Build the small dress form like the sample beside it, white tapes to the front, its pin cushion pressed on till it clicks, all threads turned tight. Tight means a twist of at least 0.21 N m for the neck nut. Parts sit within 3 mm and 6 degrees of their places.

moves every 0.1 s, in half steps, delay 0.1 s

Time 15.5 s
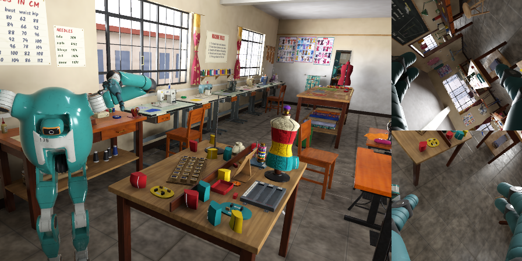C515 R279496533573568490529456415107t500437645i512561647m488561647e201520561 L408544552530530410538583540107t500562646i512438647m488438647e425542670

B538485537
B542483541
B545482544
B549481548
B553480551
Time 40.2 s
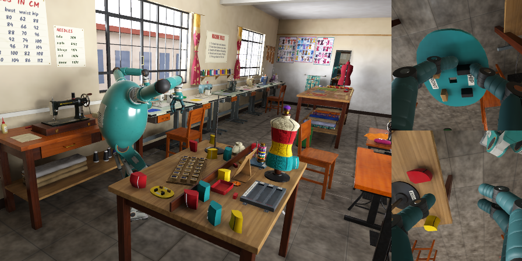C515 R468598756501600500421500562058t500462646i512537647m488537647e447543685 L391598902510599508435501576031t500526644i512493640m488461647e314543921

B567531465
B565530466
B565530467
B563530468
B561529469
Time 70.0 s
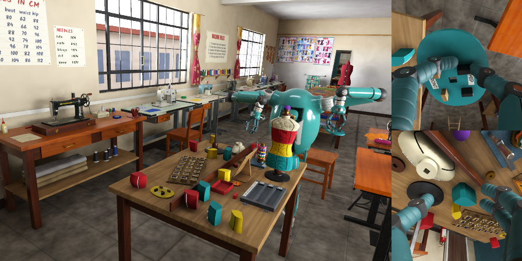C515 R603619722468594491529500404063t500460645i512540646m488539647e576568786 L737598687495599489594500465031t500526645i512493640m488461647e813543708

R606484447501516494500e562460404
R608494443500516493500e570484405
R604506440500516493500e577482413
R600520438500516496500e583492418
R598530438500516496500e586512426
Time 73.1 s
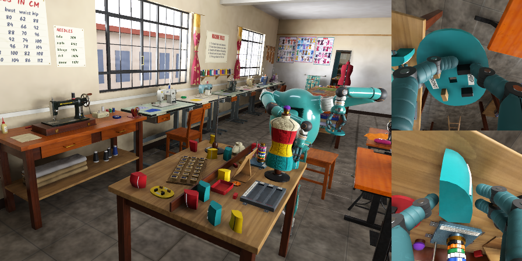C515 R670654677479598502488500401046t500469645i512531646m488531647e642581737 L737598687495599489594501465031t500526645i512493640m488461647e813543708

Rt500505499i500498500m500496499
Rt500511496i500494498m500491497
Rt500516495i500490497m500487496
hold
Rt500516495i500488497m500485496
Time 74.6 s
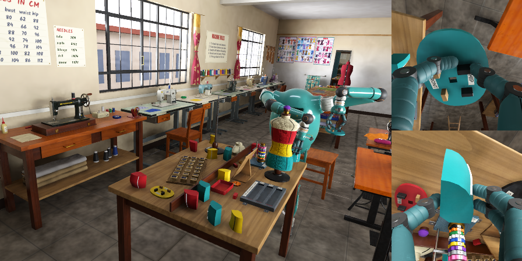C515 R670641677479598502487500401039t500472645i512527646m488529646e639574736 L737598687495599489594501465031t500526645i512493640m488461647e813543708

hold
R489494516500508500500
R475484535500518500500
R457474556499530498500e419480518
R443468574499540498500
R435462587500548500500
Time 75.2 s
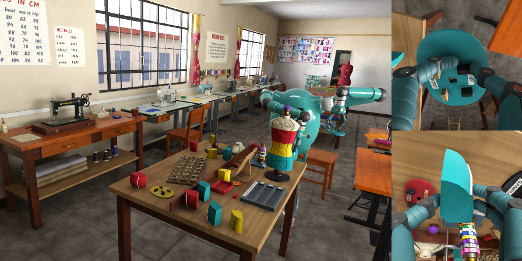C515 R665638684480598504475499403039t500472645i512527646m488529646e629572738 L737598687495599489594501465031t500526645i512493640m488461647e813543708

R433460595502550499500
R429458597502552499500e399478557
R429458597502554499500
R429456597502554499500e412468573
R429458597502552499500e417452582
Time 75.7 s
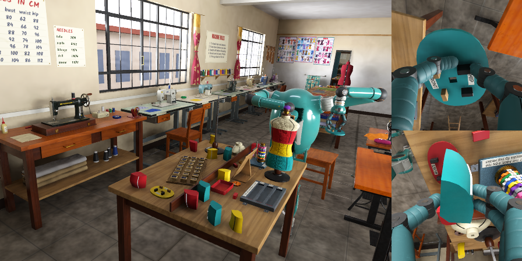C515 R647627709484598512434499425039t500472645i512527646m488529646e601567753 L737598687495599489594501465031t500526645i512493640m488461647e813543708

R428456596502552499500e423450592
R428458598502552499500
R429456597502552499500
R429458597502552499500
R428458598502552499500
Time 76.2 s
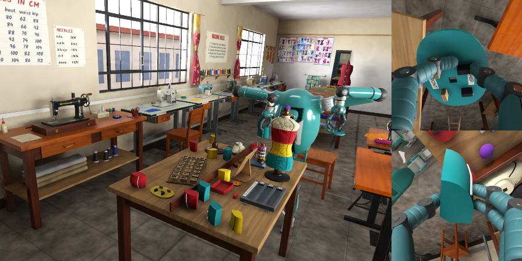C515 R628616735492598518407499464039t500472645i512527646m488529646e580556779 L737598687495599489594501465031t500526645i512493640m488461647e813543708

R428458596502552499500
R428456596503552501500
R429458597503552501500
R435460591502548499500
R442464580502542499500
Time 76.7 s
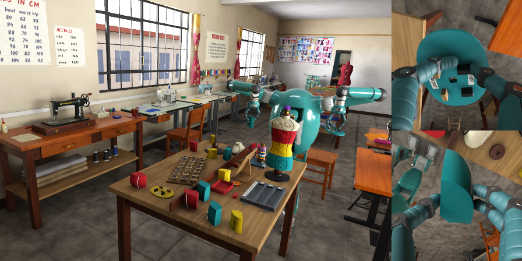C515 R608605762502598520401500512039t500472645i512527646m488529646e573549816 L737598687495599489594501465031t500526645i512493640m488461647e813543708

R455474560500532500500
R471484540500522500500
R485490521
hold
R499498498501500502500
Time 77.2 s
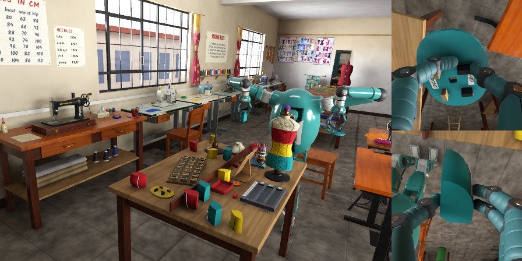C515 R598598776508598519407501538039t500472645i512527646m488529646e577545838 L737598687495599489594501465031t500526645i512493640m488461647e813543708

hold
R500500500
hold
B501497493
B503492482
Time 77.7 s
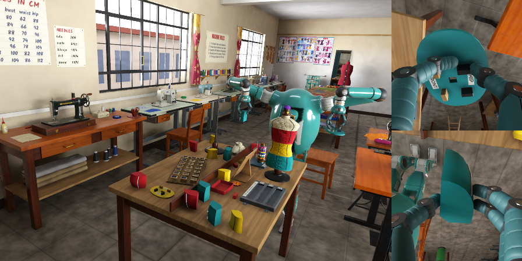C515 R598598776507598519407500538039t500472645i512527646m488529646e577545838 L737598687495599489594501465031t500526645i512493640m488461647e813543708

B506486469
B508481457
B509477447
B510473438
B511469431
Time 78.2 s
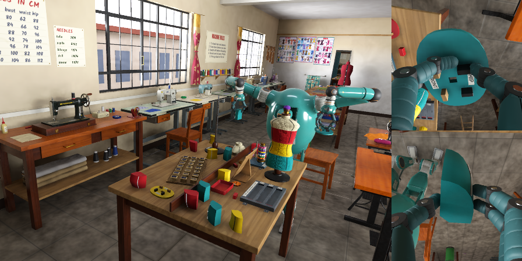C515 R588598792510598518413500549039t500472645i512527646m488529646e575545856 L714598686494599489588501453031t500526645i512493640m488461647e793543697

B511467426
B512467425
B512467425
B511468427
B510470432
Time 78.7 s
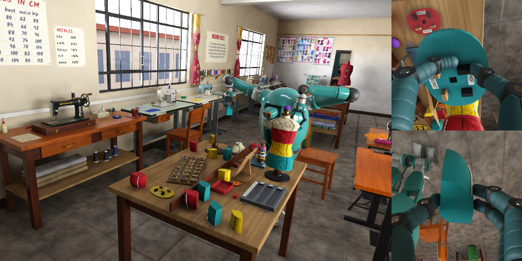C515 R575598830514598515430500571039t500472645i512527646m488529646e580545895 L667598693491599492572500431031t500526645i512493640m488461647e745543682

B510473439
B509476447
B507481457
B505487468
B503492481
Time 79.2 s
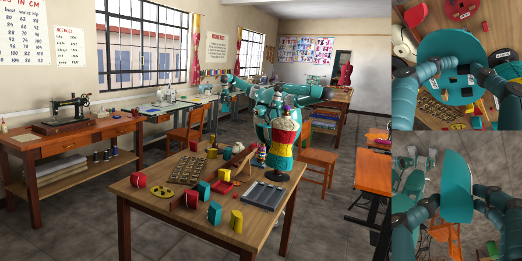C515 R572598862517598511447500585039t500472645i512527646m488529646e591545924 L632598708490599493555500417031t500526645i512493640m488461647e706543681

hold
hold
B500500500
B502498503
B505494513
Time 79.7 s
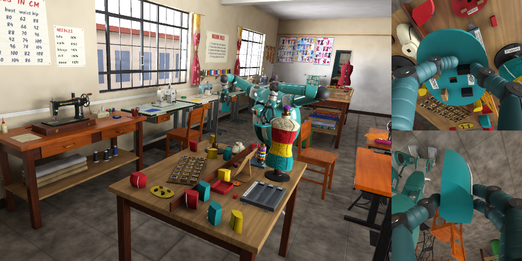C515 R572598866518598511450500586039t500472645i512527646m488529646e593545928 L628598711489599494552501415031t500526645i512493640m488461647e700543681

B510489526
B514484538
B518480549
B522477558
B526474566
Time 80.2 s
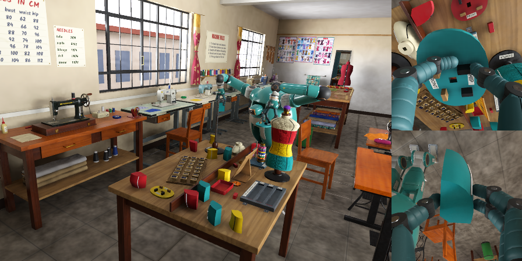C515 R559598860516598513441500580039t500472645i512527646m488529646e573545923 L631598711490599493561501421031t500526645i512493640m488461647e707543690

B528472572
B529471576
B529471576
B529471575
B527472572
